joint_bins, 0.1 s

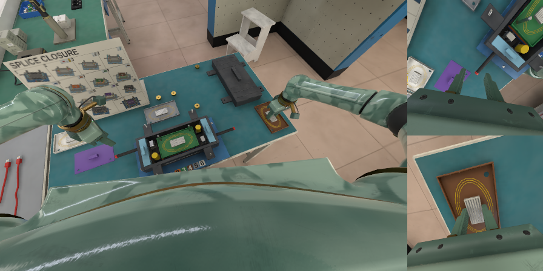R joints 55 57 -81 82 92 -73 -149, 441 -396 16, 1 0 -100, -29 96 0, 31. L joints 43 73 -59 126 99 -99 31, 332 329 148, 0 -1 -100, -77 -64 0, 42. Torso joints 401. Base. Camera 104 -6 614, 40 -4 -92, -10 -99 0

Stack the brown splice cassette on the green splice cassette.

131 132 129 134 130 123 132 1 128 128 128 128 128 128 128 98 128 128 128 128
